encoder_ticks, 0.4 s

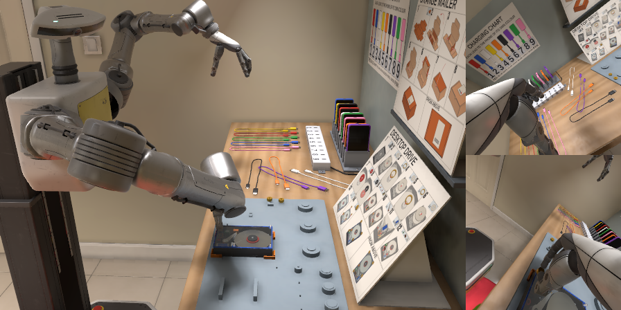R joints 87 70 -109 113 -46 29 112, 468 -126 51, 0 4 -100, -3 100 4, 2, tips 18 38 123, 19 63 124, 7 48 68, -11 46 60. L joints 61 119 -36 137 100 -65 47, 451 419 336, 0 0 -100, -100 0 0, 104, tips 9 10 133, 25 -112 135, 6 -113 135, -11 -113 131. Torso joints 642. Base. Camera 605 -1133 662, -9 92 -38, 100 9 -2
3038,2840,807,3336,1530,2382,3320,2,18,38,123,19,63,124,7,48,68,-11,46,60,2743,3406,1641,3604,3185,1308,2586,104,9,10,133,25,-112,135,6,-113,135,-11,-113,131,642,0,0,2048

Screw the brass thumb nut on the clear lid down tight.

3011,2687,903,3143,1561,2830,2861,10,16,31,123,18,70,123,7,48,72,-11,45,63,2742,3408,1638,3606,3184,1313,2586,104,9,10,133,25,-112,135,6,-113,135,-11,-113,131,643,0,0,2048
